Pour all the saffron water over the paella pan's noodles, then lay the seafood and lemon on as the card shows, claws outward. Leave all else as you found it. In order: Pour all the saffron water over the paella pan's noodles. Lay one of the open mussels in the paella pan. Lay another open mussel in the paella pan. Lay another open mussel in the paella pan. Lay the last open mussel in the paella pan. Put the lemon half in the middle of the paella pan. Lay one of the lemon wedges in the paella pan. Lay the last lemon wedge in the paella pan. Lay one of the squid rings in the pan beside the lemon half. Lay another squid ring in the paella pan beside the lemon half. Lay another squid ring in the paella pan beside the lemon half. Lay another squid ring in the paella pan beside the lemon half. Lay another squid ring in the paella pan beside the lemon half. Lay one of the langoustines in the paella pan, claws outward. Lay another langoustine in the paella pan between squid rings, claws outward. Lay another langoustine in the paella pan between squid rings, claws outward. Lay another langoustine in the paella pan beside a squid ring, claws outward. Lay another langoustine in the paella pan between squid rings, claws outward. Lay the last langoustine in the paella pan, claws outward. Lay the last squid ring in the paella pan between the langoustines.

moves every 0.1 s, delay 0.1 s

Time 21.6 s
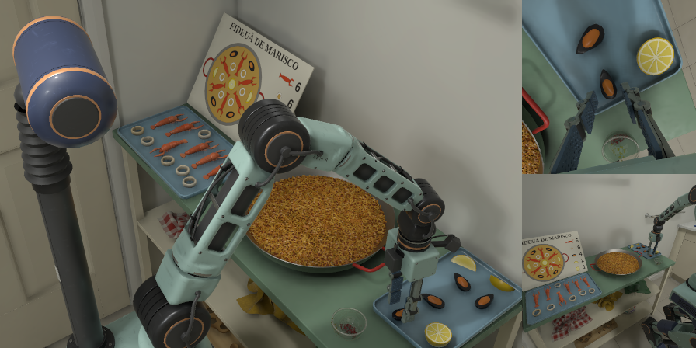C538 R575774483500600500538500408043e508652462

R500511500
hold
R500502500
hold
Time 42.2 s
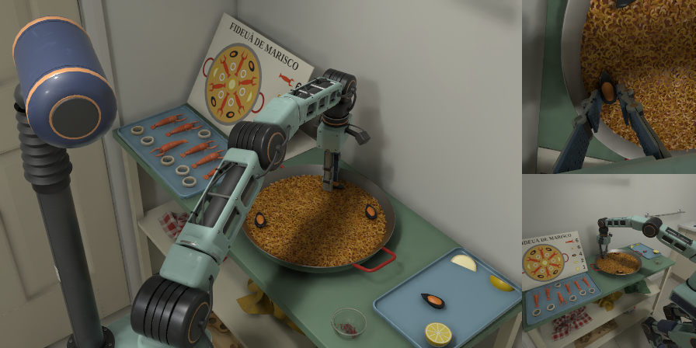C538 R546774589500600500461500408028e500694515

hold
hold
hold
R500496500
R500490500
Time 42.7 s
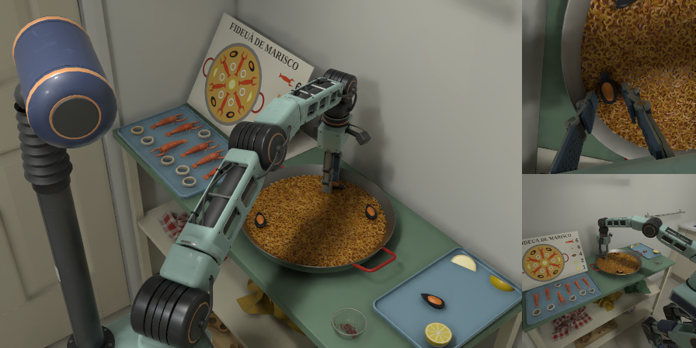C538 R546774589500600500461500408042e500694515

R502481496
R505472489
R511470477500501500500
R517475464500502500500
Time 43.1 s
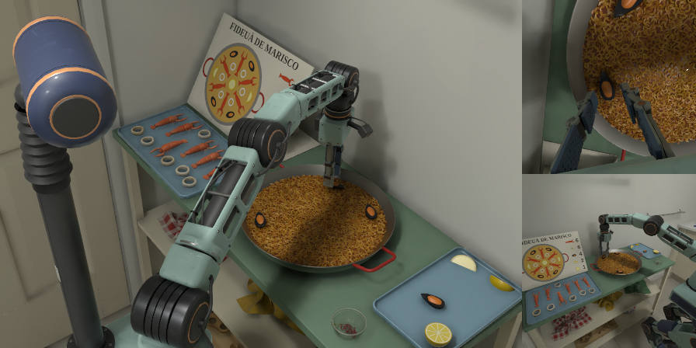C538 R547766587500600500461500408042e500690513

R522483455500504500500
R524490452499504500500
R525494450499504500500
R524497450499504500500e501478479
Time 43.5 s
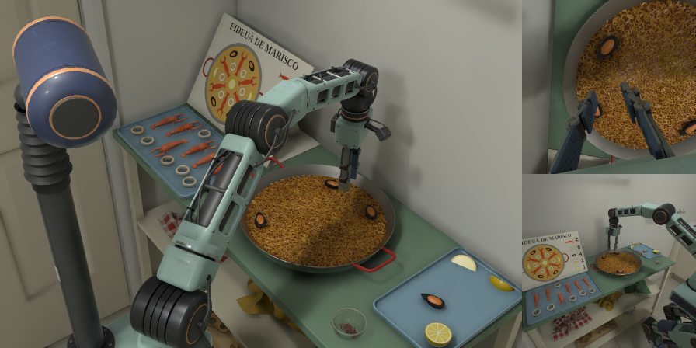C538 R558758566500600500456500410042e501671500

R524498450500504500500
R524500451500504500500
R526500449499505500500
R525500449499505500500
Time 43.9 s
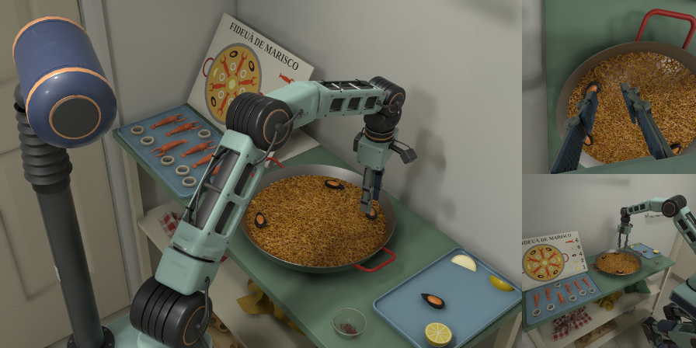C538 R567757548500600501451501413042e501665492

R525500450499504500500
R525500450499504500500
R525501451499504500500
R525501450500504500500
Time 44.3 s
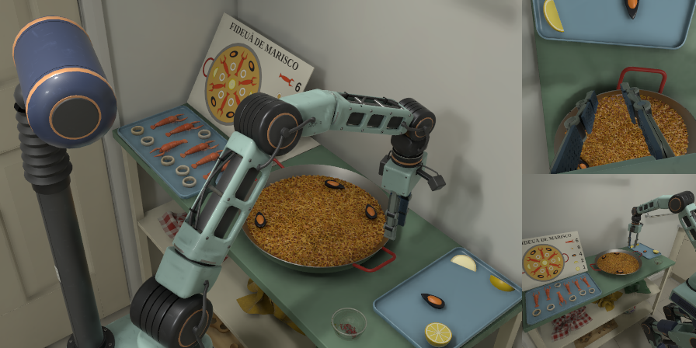C538 R580757523500600500444500417042e506660482

R524504450500505500500
R524507451499505500500
R522511455499504500500
R520516461
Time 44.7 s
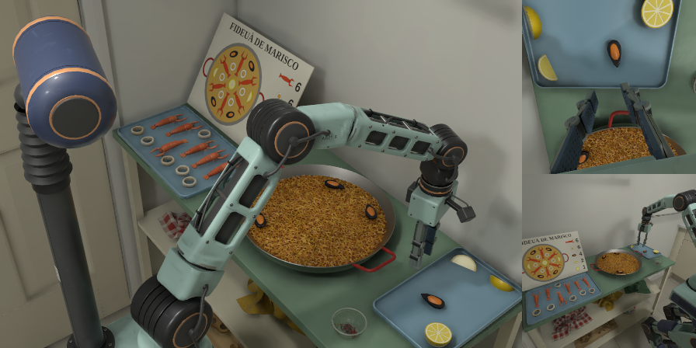C538 R591759502500600500439500421042e512660475

R514519472500501500500
R507518486
R502512495
hold
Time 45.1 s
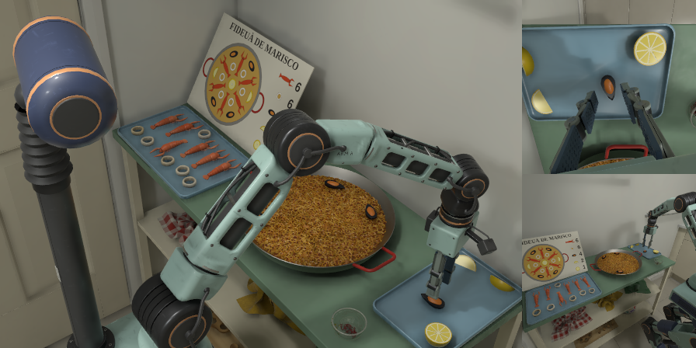C538 R596766492499600500438500422042e516662473

hold
hold
hold
R501506501500502500500
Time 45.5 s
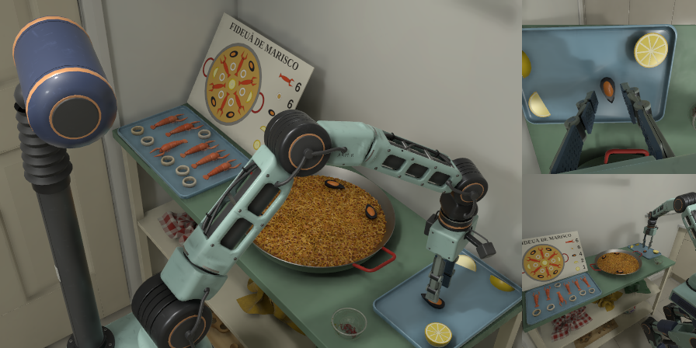C538 R596767492500600500438500422042e517663474

R501512502500503500500
R501520502500504500500
R500523502500503500500
R500520501500502500500
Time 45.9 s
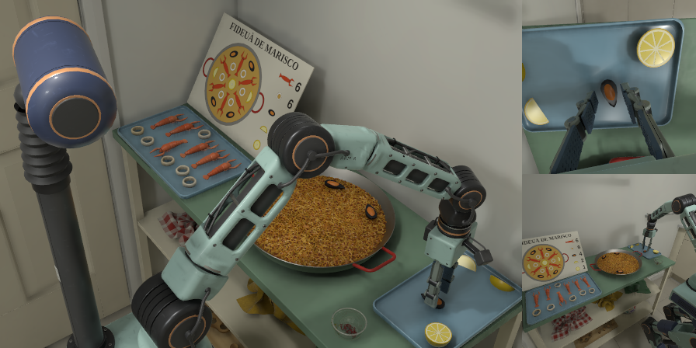C538 R596775492499600500434500425042e519666476

R500513500
R500506499
R500503500
hold
hold
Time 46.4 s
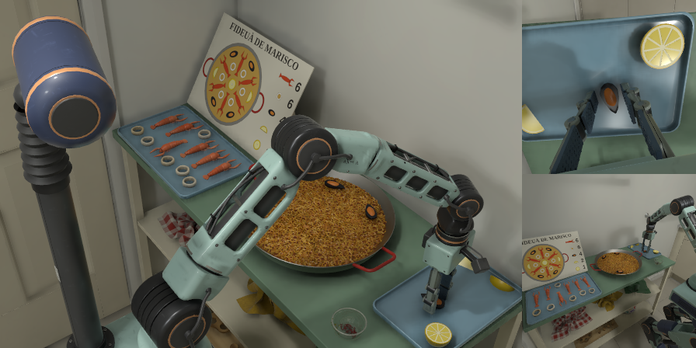C538 R596778493500600500433499425042e520667476

R500503500500500500479
hold
hold
hold
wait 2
